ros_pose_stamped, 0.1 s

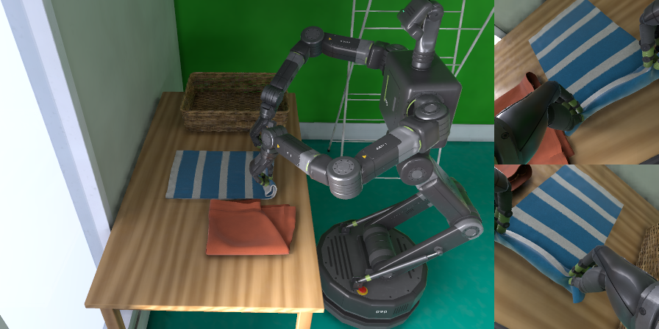R 514 -85 64, -39 13 -91, 92 6 -39, 0, tips 15 37 126, 23 52 126, 6 51 126, -13 47 121, -27 49 110. L 512 102 64, -40 -12 -91, -92 7 39, 0, tips 13 -36 125, 19 -52 125, 2 -50 126, -12 -47 122, -28 -49 110. Base. Camera 563 1306 1080, 2 -78 -62, -100 -2 0
right_pose: {position: {x: 0.5144, y: -0.0846, z: 0.0644}, orientation: {x: -0.678, y: -0.704, z: 0.092, w: 0.189}}
right_gripper: {position: 0.0000}
right_thumb: {thumb_x: 0.0149, thumb_y: 0.0374, thumb_z: 0.1258}
right_index: {index_x: 0.0227, index_y: 0.0524, index_z: 0.1263}
right_middle: {middle_x: 0.0057, middle_y: 0.0507, middle_z: 0.1259}
right_ring: {ring_x: -0.0128, ring_y: 0.0469, ring_z: 0.1214}
right_little: {little_x: -0.0274, little_y: 0.0494, little_z: 0.1096}
left_pose: {position: {x: 0.5119, y: 0.1025, z: 0.0640}, orientation: {x: 0.676, y: -0.706, z: -0.095, w: 0.191}}
left_gripper: {position: 0.0000}
left_thumb: {thumb_x: 0.0135, thumb_y: -0.0362, thumb_z: 0.1248}
left_index: {index_x: 0.0192, index_y: -0.0519, index_z: 0.1253}
left_middle: {middle_x: 0.0024, middle_y: -0.0499, middle_z: 0.1259}
left_ring: {ring_x: -0.0121, ring_y: -0.0469, ring_z: 0.1217}
left_little: {little_x: -0.0277, little_y: -0.0488, little_z: 0.1096}
base: {forward: 0.0000, left: 0.0000, turn_left: 0.000}

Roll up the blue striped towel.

right_pose: {position: {x: 0.5217, y: -0.0854, z: 0.0636}, orientation: {x: -0.672, y: -0.702, z: 0.112, w: 0.207}}
right_thumb: {thumb_x: 0.0197, thumb_y: 0.0755, thumb_z: 0.1068}
right_index: {index_x: 0.0193, index_y: 0.0311, index_z: 0.1168}
right_middle: {middle_x: 0.0047, middle_y: 0.0415, middle_z: 0.1209}
right_ring: {ring_x: -0.0126, ring_y: 0.0472, ring_z: 0.1217}
right_little: {little_x: -0.0275, little_y: 0.0494, little_z: 0.1096}
left_pose: {position: {x: 0.5201, y: 0.1027, z: 0.0642}, orientation: {x: 0.673, y: -0.700, z: -0.113, w: 0.210}}
left_gripper: {position: 0.0002}
left_thumb: {thumb_x: 0.0190, thumb_y: -0.0705, thumb_z: 0.1082}
left_index: {index_x: 0.0199, index_y: -0.0345, index_z: 0.1176}
left_middle: {middle_x: 0.0047, middle_y: -0.0398, middle_z: 0.1203}
left_ring: {ring_x: -0.0121, ring_y: -0.0468, ring_z: 0.1217}
base: {forward: 0.0001, left: -0.0002, turn_left: 0.000}
